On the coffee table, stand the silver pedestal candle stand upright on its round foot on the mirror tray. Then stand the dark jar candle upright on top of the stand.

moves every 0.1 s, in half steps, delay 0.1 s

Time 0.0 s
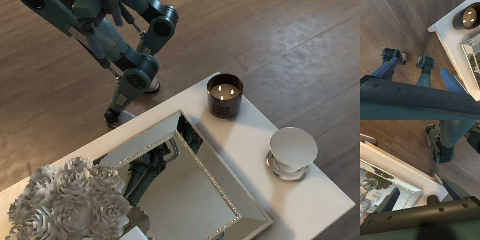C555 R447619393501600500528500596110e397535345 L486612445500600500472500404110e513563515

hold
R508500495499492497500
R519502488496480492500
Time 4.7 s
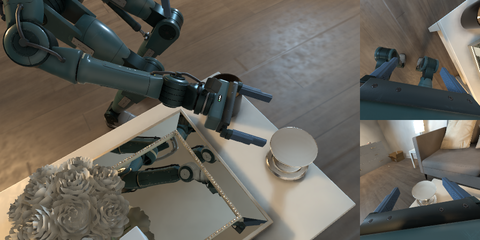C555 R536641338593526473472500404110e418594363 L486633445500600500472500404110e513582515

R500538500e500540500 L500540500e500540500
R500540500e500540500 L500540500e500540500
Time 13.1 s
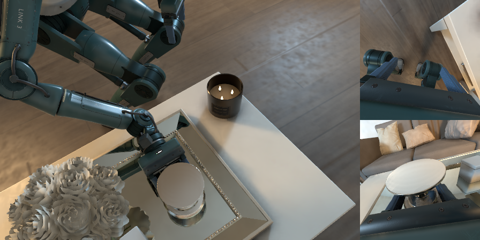C555 R486672310551526418415500448077e400610356 L486657445500600500472500404110e513608515

R460478564
R463474574499498502500
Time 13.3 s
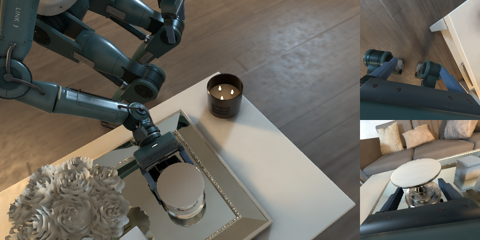C555 R482670315551526418415500448095e398607356 L486657445500600500472500404110e513608515

R470472578499496502500
R487468589501486503500
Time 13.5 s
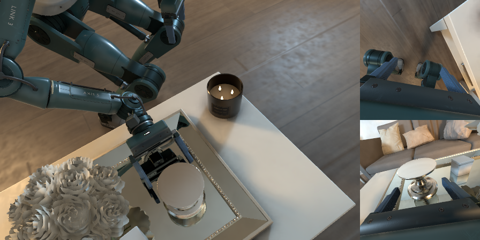C555 R478667323551526418415500447110e395605355 L486657445500600500472500404110e513608515

R505466598503478503500
R517464602505474504500
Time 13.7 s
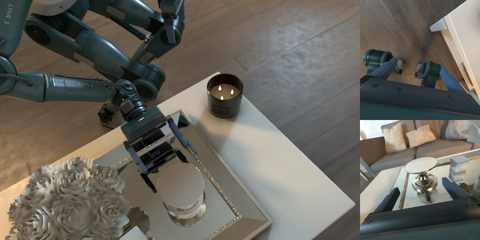C555 R476664333555527421418499443110e393602354 L486657445500600500472500404110e513608515

R523466606505470504500
R532476605503468503500
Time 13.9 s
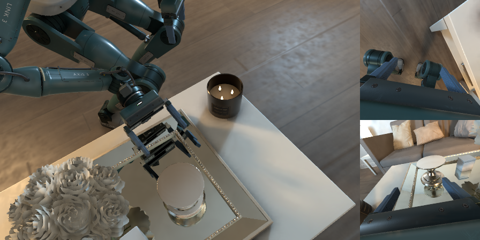C555 R478660345562530427424499435110e392600354 L486657445500600500472500404110e513608515

R540490606503468503500
R551506601503466503500
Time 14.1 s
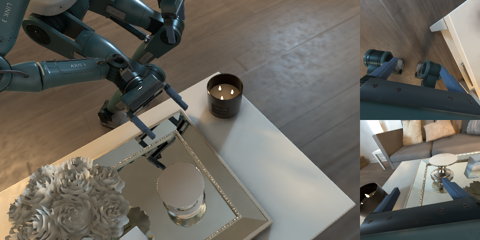C555 R481657357569532435432499427110e392601354 L486657445500600500472500404110e513608515

R558520598504466501500e520546520
R562530588502468501500
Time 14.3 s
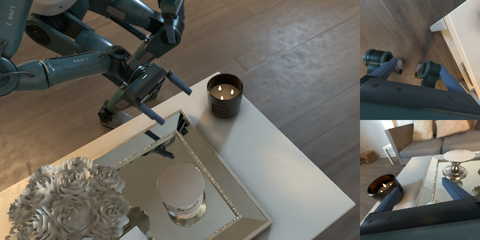C555 R486658368576533444441499419110e393605356 L486657445500600500472500404110e513608515

R560536575502470501500
R545530557502476501500
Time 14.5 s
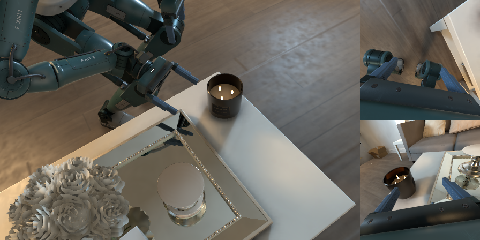C555 R493661377582534454451499413110e396611359 L486657445500600500472500404110e513608515

R532522541502482501500
R522516527502488501500
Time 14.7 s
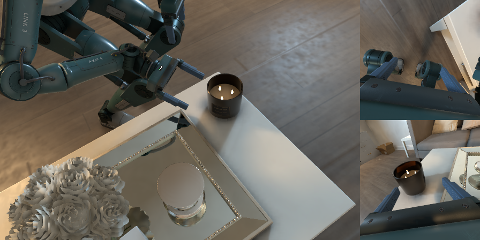C555 R498664384586534462459500409110e398615361 L486657445500600500472500404110e513608515

R515510516502492501500
R507504509
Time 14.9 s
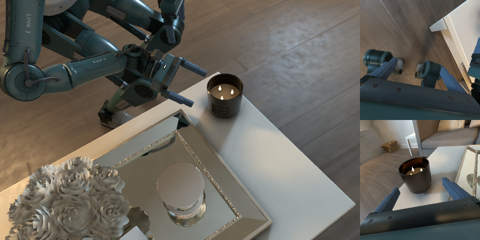C555 R500666387587535466464500407110e400617362 L486657445500600500472500404110e513608515

hold
hold
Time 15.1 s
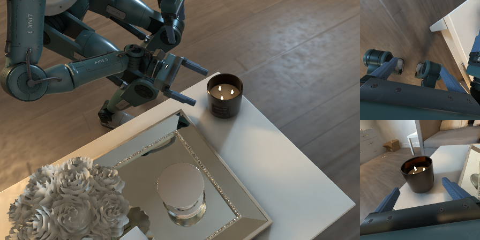C555 R501666388588535468465500406110e400617363 L486657445500600500472500404110e513608515

hold
R512502496
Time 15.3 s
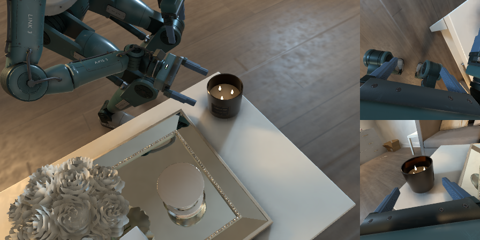C555 R501666388588535468465500406110e400618363 L486657445500600500472500404110e513608515

R528504493498500499500
R547508487
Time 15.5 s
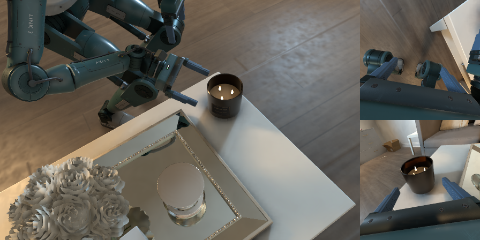C555 R503667388588535468465500406110e401618363 L486657445500600500472500404110e513608515

R557512484
R557514482
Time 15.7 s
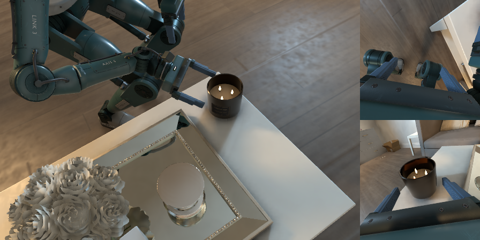C555 R509668386588534467465500406110e403620364 L486657445500600500472500404110e513608515

R548516483
R540514485
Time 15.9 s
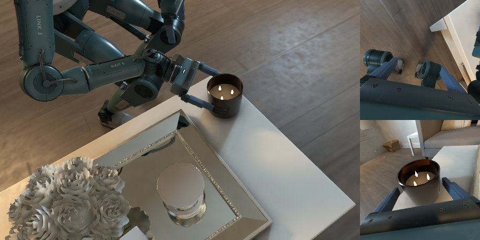C555 R515670384588534467465500406110e407622365 L486657445500600500472500404110e513608515

R532512488
R522508491
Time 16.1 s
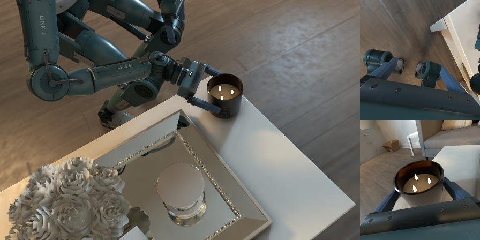C555 R519671383588535467465500406110e410623366 L486657445500600500472500404110e513608515

R517506493
hold
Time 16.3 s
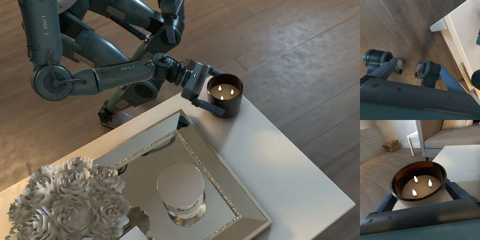C555 R521672382588535467465500406110e412624367 L486657445500600500472500404110e513608515

hold
hold
